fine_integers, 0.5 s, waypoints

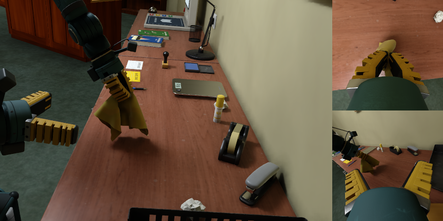R 545 -210 219, 78 62 -13, 61 -79 -8, 87. L 630 60 150, 55 -11 -83, -20 -98 0, 1. Camera 711 -714 497, 4 89 -45, 100 0 8
54468,-21045,21876,-19631,-5915,-16774,8699,62955,5997,15002,29348,-3002,8932,139

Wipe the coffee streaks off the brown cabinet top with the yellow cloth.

54446,-21033,21894,-19630,-5918,-16778,8714,62930,6033,14997,29347,-3008,8933,130
